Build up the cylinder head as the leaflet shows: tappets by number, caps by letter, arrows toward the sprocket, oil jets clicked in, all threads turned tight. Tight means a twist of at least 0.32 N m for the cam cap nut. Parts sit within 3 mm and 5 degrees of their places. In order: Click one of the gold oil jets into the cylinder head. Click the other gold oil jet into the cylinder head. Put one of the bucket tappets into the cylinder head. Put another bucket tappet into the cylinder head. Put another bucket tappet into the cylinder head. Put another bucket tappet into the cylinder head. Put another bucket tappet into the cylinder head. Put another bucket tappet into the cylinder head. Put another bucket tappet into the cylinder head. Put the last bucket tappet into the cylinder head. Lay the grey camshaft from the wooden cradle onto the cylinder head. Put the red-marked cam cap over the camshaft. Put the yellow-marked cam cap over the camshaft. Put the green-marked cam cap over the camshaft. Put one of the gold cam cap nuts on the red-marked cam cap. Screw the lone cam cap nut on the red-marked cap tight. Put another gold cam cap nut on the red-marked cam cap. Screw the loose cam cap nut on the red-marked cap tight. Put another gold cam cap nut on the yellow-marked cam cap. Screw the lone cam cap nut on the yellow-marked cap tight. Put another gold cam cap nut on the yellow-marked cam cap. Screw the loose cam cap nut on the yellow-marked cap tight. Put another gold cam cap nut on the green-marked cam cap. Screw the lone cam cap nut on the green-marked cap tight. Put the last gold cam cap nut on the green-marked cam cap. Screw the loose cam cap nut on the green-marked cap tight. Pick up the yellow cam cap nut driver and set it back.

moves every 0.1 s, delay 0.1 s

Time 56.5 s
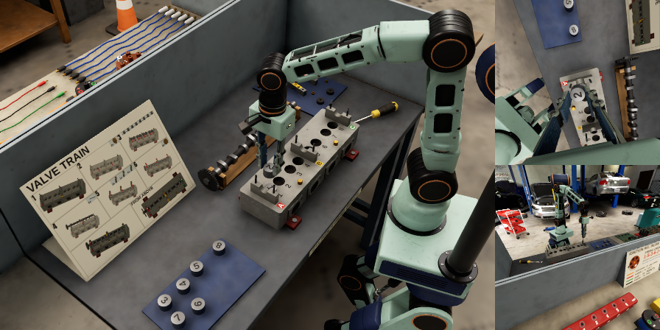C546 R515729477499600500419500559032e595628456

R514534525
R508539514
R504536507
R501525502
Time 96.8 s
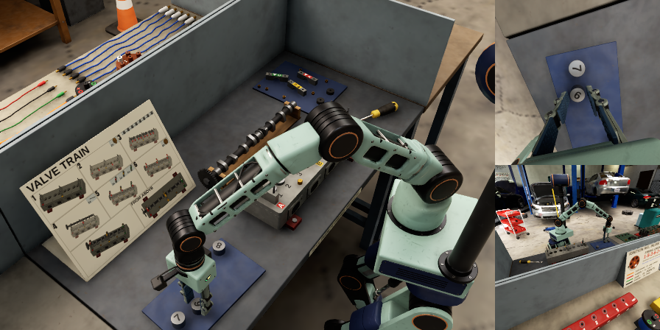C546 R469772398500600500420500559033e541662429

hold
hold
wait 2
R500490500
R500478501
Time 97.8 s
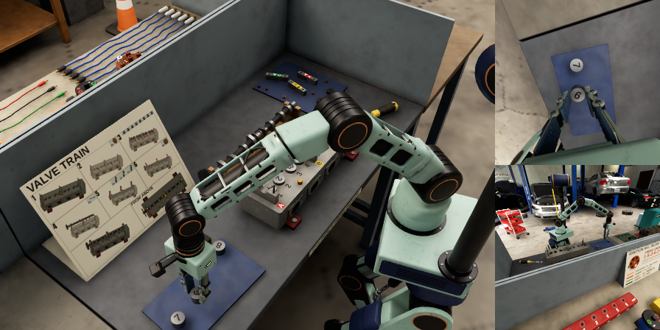C546 R470754400499600500419500559032e548653432

R516458524
R521463531
R524471537500500499500
R527478540
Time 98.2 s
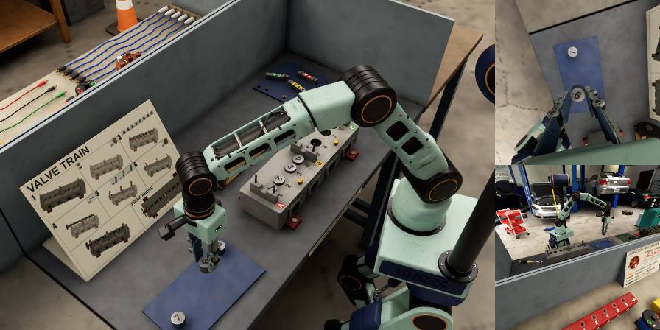C546 R477737412499600500419499559032e560642440

R528486543
R529492543
R530496544
R530498545
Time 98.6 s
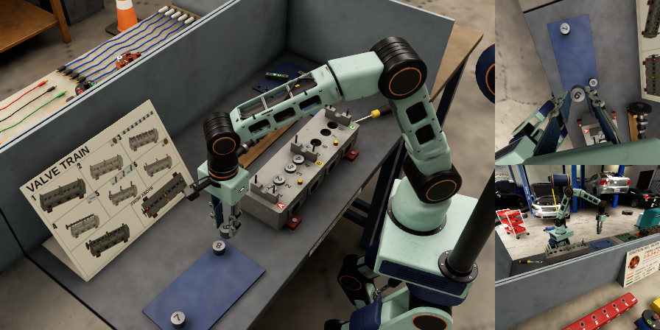C546 R489731431499600500419500559032e574634448

R529498544
R529498544
R530498544
R530499545
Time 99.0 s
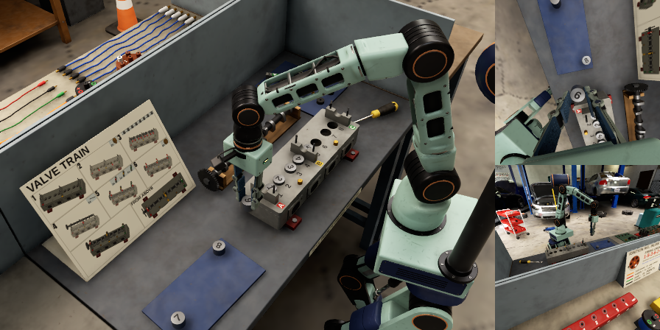C546 R502730451500600500419500559032e586630453

R530499545
R530498545
R530498544
R529498544
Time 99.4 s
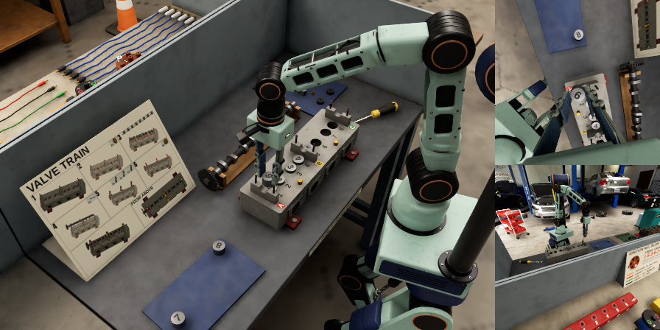C546 R515730471500600500419500559032e596628455

R529498545
R529498544
R529499543500500500500
R530499544
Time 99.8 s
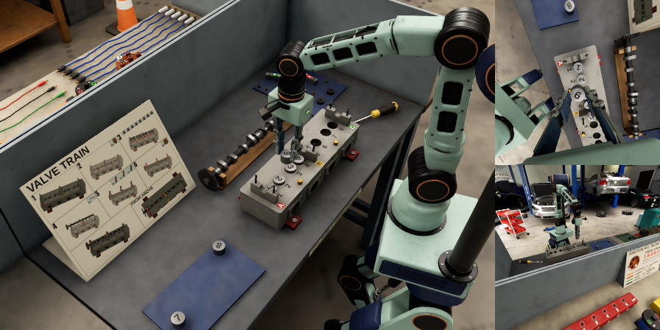C546 R527729491500600500419500559032e601627457

R529498544
R529499544
R529501544
R528506543
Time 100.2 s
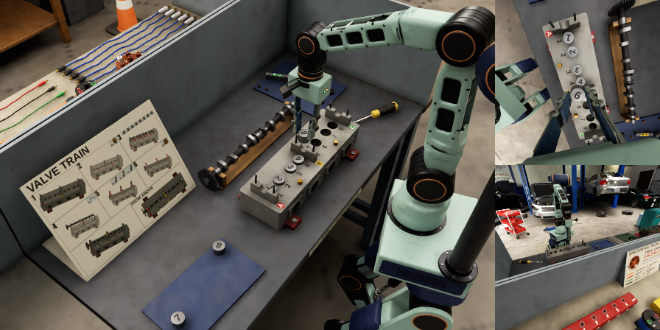C546 R540729511500600499419500559032e602627459

R524519537
R520531530
R512536518
R506534508
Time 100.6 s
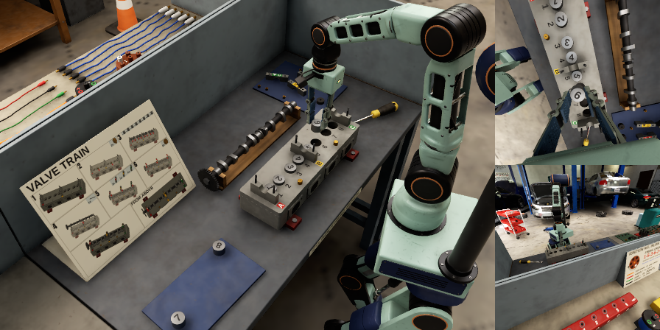C546 R550739527500600499419501559032e594629465

R501526502
R500516500
R500506499
hold
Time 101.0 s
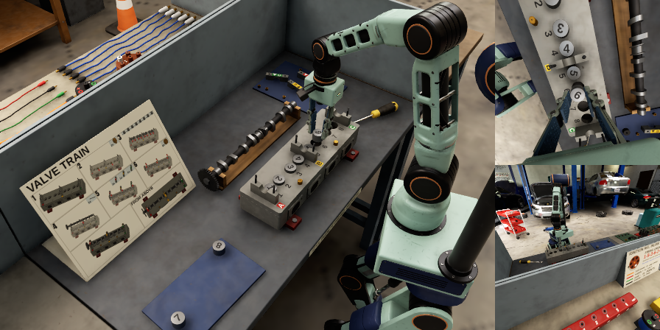C546 R550749528500600500419500559032e590630467

hold
hold
hold
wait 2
R498505500
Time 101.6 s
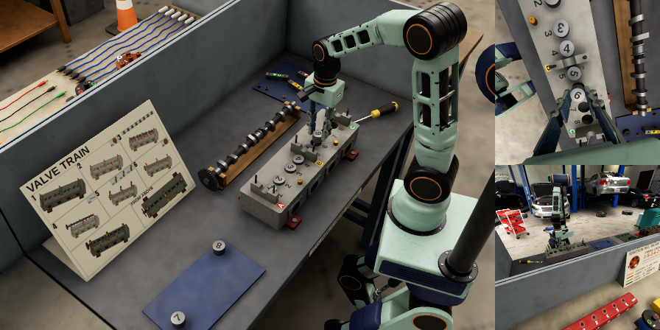C546 R550749528500600500419500559032e590630467

R496510500
R497511500
R500509500
R500509500
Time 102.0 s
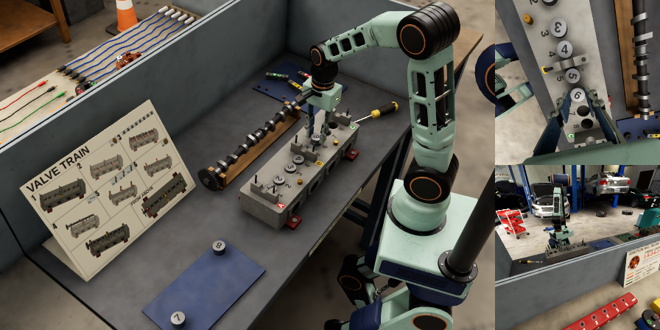C546 R549753528500600500419500559032e587631469

R500508500
R500504500
hold
hold
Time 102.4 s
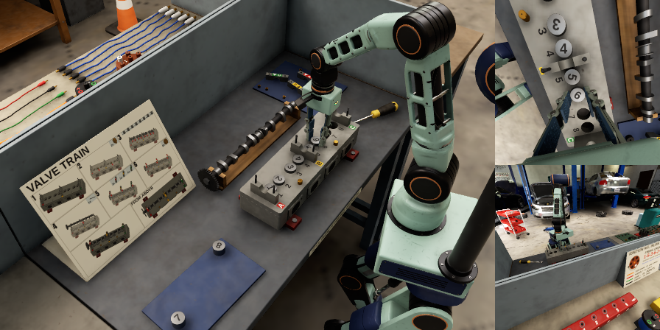C546 R549755528500600500419500559032e586631469

R500500500500500500513
hold
hold
hold
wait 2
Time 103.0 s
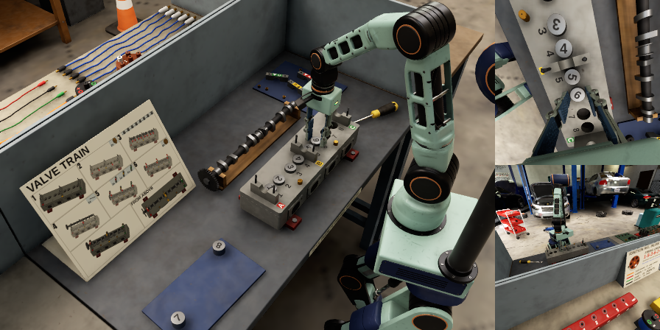C546 R549755528500600500419500559046e586631469

hold
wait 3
R500491500
R499481499
R497469497
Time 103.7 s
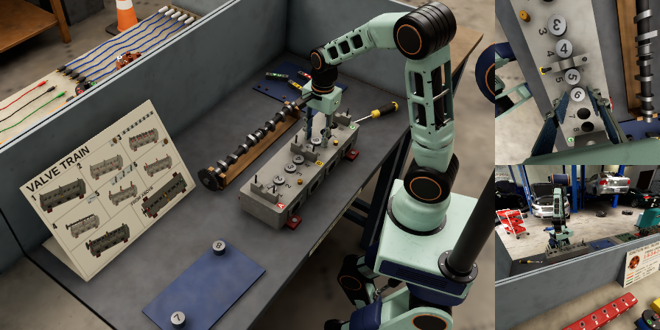C546 R549752528500600500419500559045e588630468

R493462493
R484462484
R473469475
R466484468
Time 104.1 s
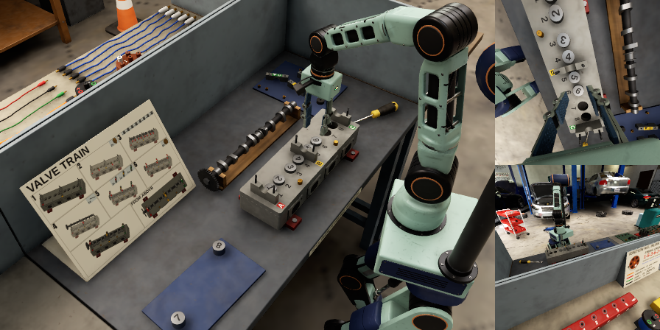C546 R544737522500600501419499559045e596628462

R463498464
R461505461
R462507462
R462507463
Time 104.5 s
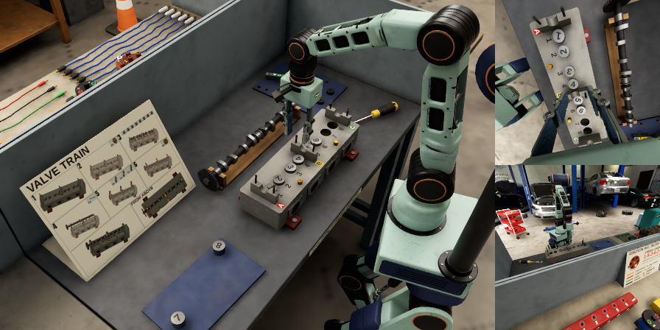C546 R528736506500600501419500559045e592628460

R462507463
R463508463
R463508461
R463508461
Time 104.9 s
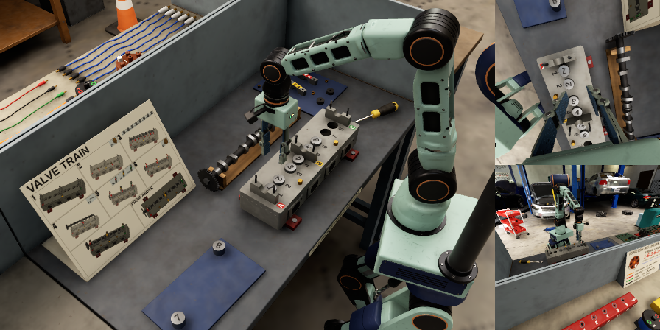C546 R512739489500600500420500559045e583630458

R464508461
R465508460
R466508459
R467508458
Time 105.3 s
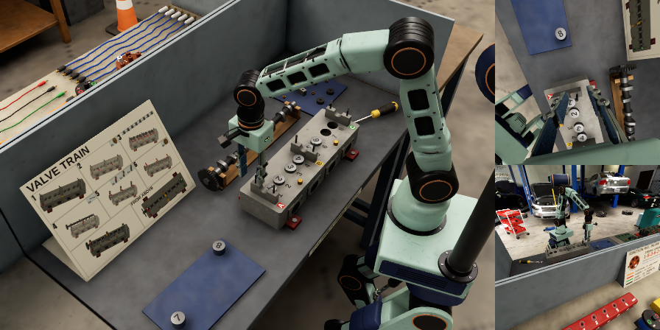C546 R497742471500600500419500559045e572634455

R469508457
R471508457
R471509456
R473509456
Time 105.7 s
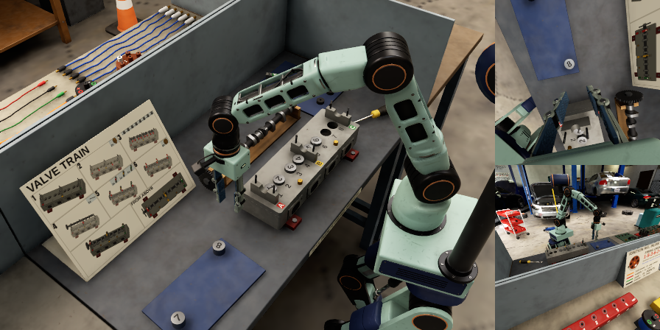C546 R482747449500600500419500559045e561640448

R474509454
R476509453
R478509453500500500500
R479509451
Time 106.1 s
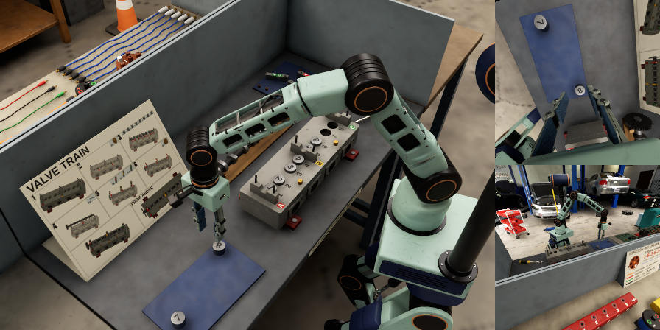C546 R473750430500600500419500559045e552648440

R480510451
R480510452
R480509450
R480510450
